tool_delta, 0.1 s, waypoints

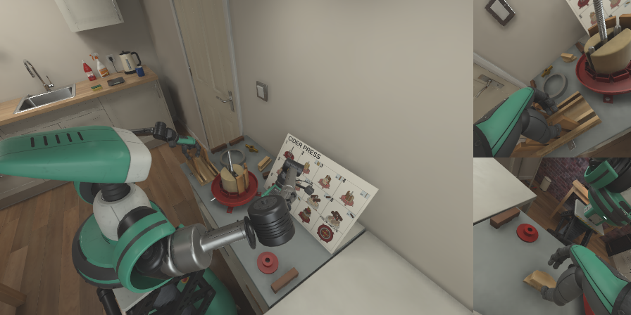R 66 756 516, 0 100 -1, -84 0 -54, 44, tips 15 18 124, 24 76 125, 6 76 125, -10 40 66, -21 38 59. L -304 678 853, 0 100 1, -86 0 -52, 24, tips 15 -27 125, 24 -66 125, 6 -67 125, -10 -40 66, -22 -39 59. Base. Camera 831, -7 64 76, 99 11 0

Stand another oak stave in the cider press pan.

R500500500500500499499t500500500i500500500m500500500r500500499l500500500 L499499525500500501489t500494500i500505500m500505500r500500500l500501499 B501500500
